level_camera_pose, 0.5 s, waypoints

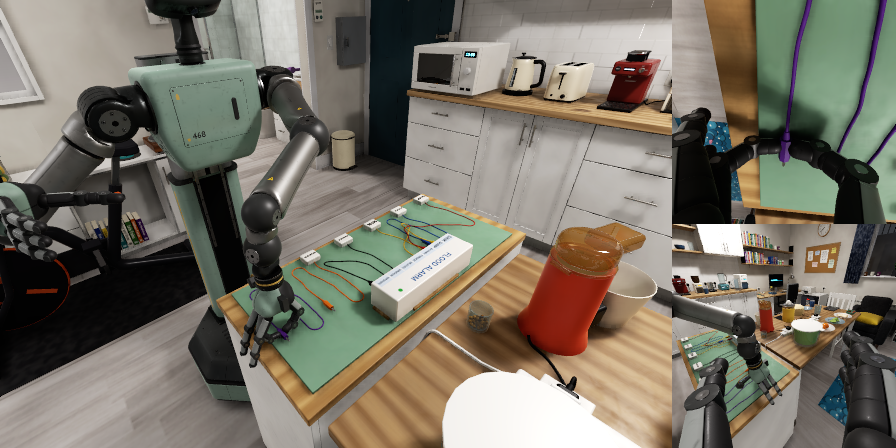R -407 244 439, 98 15 -10, -9 -8 -99, 126, tips 0 -75 145, 23 74 147, 0 74 147, -23 74 147. L -150 616 509, 6 99 -13, 76 4 65, 5, tips 0 13 127, 23 -86 141, 0 -9 129, -23 -86 141. Base. Camera 624, -2 53 85, 100 4 0
R398561360598515490491492401126t500500500i500500500m500500500r500500500 L462654377506599487576504565005t500500500i500500500m500500500r500500500 B500500500

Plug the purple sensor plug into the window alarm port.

L465643380496598478575517564000t500491496i500511505m500516491r500512505
